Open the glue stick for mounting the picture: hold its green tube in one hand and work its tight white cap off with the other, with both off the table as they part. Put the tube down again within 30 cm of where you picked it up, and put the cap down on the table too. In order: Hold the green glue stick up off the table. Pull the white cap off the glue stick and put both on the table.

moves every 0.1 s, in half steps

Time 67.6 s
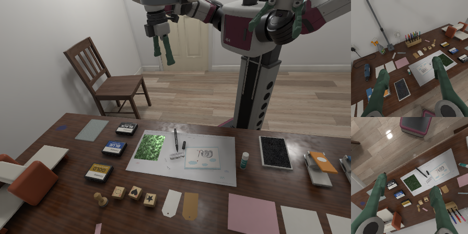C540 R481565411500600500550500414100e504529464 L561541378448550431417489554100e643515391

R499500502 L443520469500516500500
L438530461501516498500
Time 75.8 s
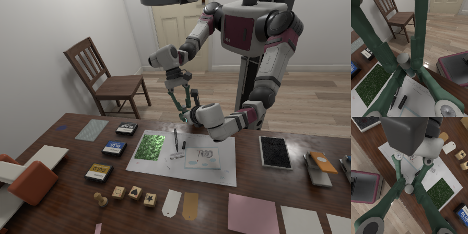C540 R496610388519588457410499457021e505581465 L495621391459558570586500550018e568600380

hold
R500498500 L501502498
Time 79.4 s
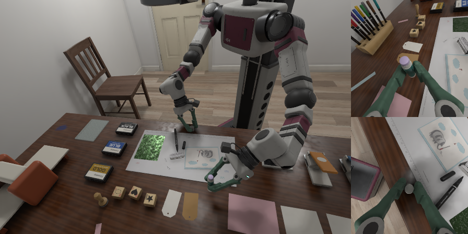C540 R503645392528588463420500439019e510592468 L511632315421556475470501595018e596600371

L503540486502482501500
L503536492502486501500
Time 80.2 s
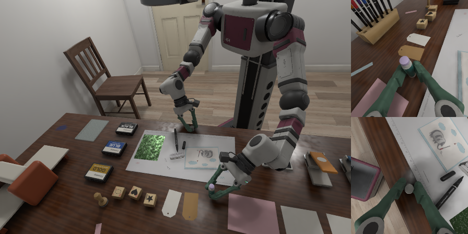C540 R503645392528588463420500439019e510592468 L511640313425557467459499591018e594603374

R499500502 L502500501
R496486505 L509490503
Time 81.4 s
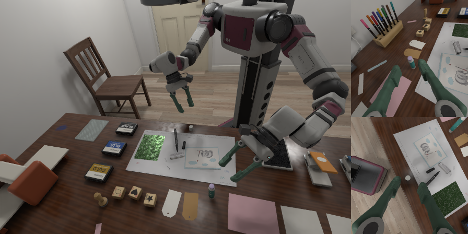C540 R498619399528588463420500440041e505591471 L525619319425557466459499591041e617592369

hold
hold
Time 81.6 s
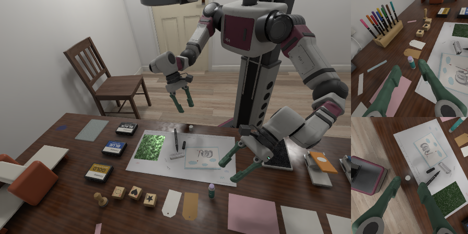C540 R498619399528588463420500439041e505591471 L525620319425557467459499591041e616593369

hold
hold
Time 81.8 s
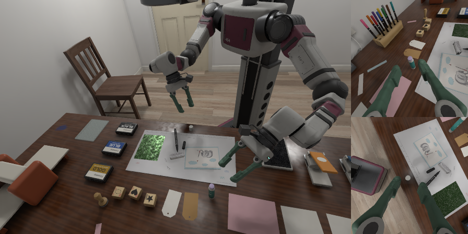C540 R498619399528588463420500439041e505591471 L525619319425557467459499591041e616593369

hold
hold
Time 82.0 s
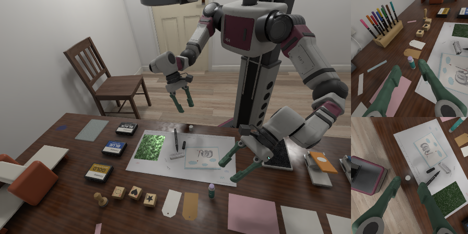C540 R498619399528588463420500439041e505591471 L524619319425557467459499591041e616593369

hold
hold
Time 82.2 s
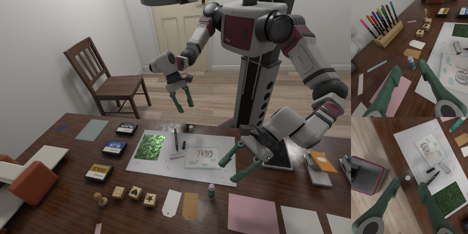C540 R498619399528588463420500439041e505591471 L524619319425557467459499591041e616593369

done
